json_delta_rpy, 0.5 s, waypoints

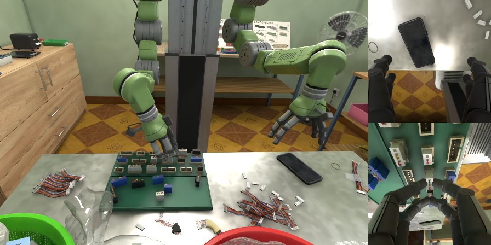R 474 -105 58, -2 41 -91, -100 2 3, 5, tips 19 -10 146, 18 11 146, -18 4 145, -18 -5 145. L 467 302 117, 0 0 -100, 0 -100 0, 126, tips 18 74 147, 18 -74 147, -18 -74 147, -18 74 147. Base. Camera 998 -104 490, -85 6 -51, 5 100 4

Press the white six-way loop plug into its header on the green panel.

{"right": {"position": {"x": -1.5, "y": 5.0, "z": -22.1}, "rotation": {"roll": -0.3, "pitch": 0.1, "yaw": 0.3}, "grip": 0.00, "thumb": {"thumb_x": 0.1, "thumb_y": 26.1, "thumb_z": -15.0}, "index": {"index_x": -1.0, "index_y": -37.9, "index_z": -26.0}, "middle": {"middle_x": 0.0, "middle_y": -34.6, "middle_z": -25.2}, "ring": {"ring_x": 0.0, "ring_y": 34.6, "ring_z": -25.1}}, "left": {"position": {"x": -0.6, "y": -0.2, "z": 0.4}}, "base": {"forward": 0.1, "left": 0.0, "turn_left": 0.0}}
